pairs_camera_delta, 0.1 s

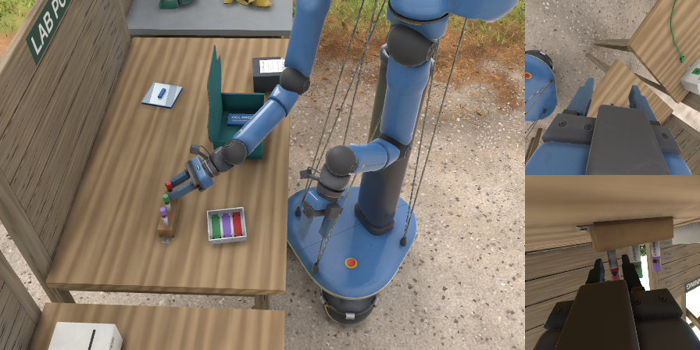R -275 47 1681, -86 51 5, 38 69 -62, 32. L 133 153 1446, -27 84 47, -83 4 -55, 66. Base. Camera 1346, -2 -67 -75

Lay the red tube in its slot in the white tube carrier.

R: position x=+0 y=+0 z=+0 grip=-22 | L: position x=+0 y=+0 z=+0 | base forward=+0 left=+0 turn_left=+0.0
